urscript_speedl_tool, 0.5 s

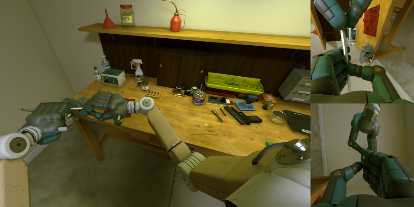R -303 411 442, -100 0 -7, -1 -99 10, 0, tips 0 -12 179, 43 13 184, 14 13 184, -14 13 184, -43 13 184. L -424 445 426, -6 46 89, 3 89 -46, 0, tips 0 -29 148, 43 -48 185, 14 -48 185, -14 -48 185, -43 -48 185. Camera 694, 0 65 76, 100 0 0

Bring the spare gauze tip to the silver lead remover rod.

speedl(in_tool([0.008, 0.000, 0.000, -0.01, 0.00, 1.05]), a=5) # right
rq_move(255) # right
set_thumb([0.000, 0.000, 0.000]) # right
set_index([0.000, 0.000, 0.000]) # right
set_middle([0.000, 0.000, 0.000]) # right
set_ring([0.000, 0.000, 0.000]) # right
set_little([0.000, 0.000, 0.000]) # right
speedl(in_tool([0.000, 0.000, 0.000, 0.00, 0.00, 0.00]), a=5) # left
rq_move(255) # left
set_thumb([0.000, 0.000, 0.000]) # left
set_index([0.000, 0.000, 0.000]) # left
set_middle([0.000, 0.000, 0.000]) # left
set_ring([0.000, 0.000, 0.000]) # left
set_little([0.000, 0.000, 0.000]) # left
